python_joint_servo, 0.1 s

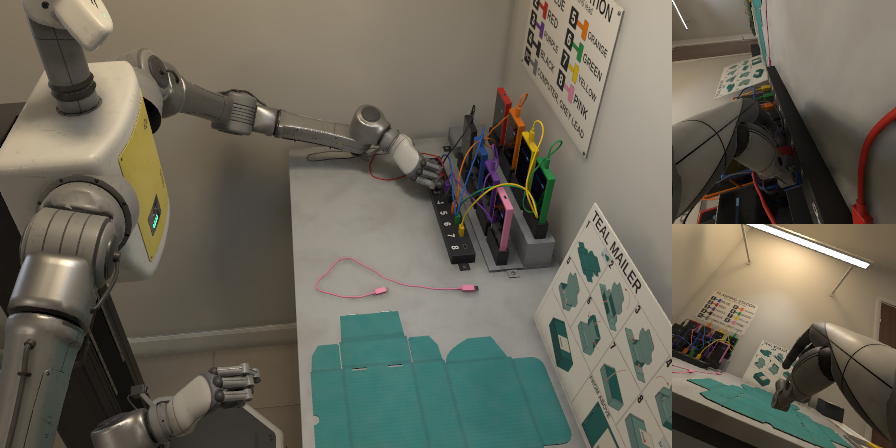R joints -15 69 -69 120 -111 -75 145, 276 -237 100, 84 31 -44, 47 -2 88, 9, tips 17 33 122, 18 68 124, 7 47 81, -11 44 71. L joints 21 47 -27 65 -52 33 26, 729 384 39, 86 3 -51, -6 100 -4, 8, tips 17 -33 122, 18 -68 124, 7 -46 79, -11 -43 70. Torso joints 803. Base. Camera 399 -912 1025, 3 76 -65, 100 -8 -4
right.servo_j([-0.263, 1.196, -1.211, 2.097, -1.946, -1.307, 2.538])
right.gripper.move(0.009)
right.move_thumb(0.017, 0.033, 0.122)
right.move_index(0.018, 0.068, 0.124)
right.move_middle(0.007, 0.047, 0.081)
right.move_ring(-0.011, 0.044, 0.071)
left.servo_j([0.361, 0.826, -0.469, 1.141, -0.912, 0.574, 0.455])
left.gripper.move(0.008)
left.move_thumb(0.017, -0.033, 0.122)
left.move_index(0.018, -0.068, 0.124)
left.move_middle(0.007, -0.046, 0.079)
left.move_ring(-0.011, -0.043, 0.070)
torso.move(0.803)
base.move(0.000, 0.000, 0.000)

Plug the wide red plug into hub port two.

right.servo_j([-0.263, 1.196, -1.211, 2.096, -1.947, -1.307, 2.539])
left.servo_j([0.329, 0.867, -0.478, 1.232, -0.929, 0.532, 0.512])
left.gripper.move(0.010)
left.move_thumb(0.017, -0.033, 0.123)
left.move_index(0.018, -0.069, 0.124)
left.move_middle(0.007, -0.047, 0.081)
left.move_ring(-0.011, -0.043, 0.071)
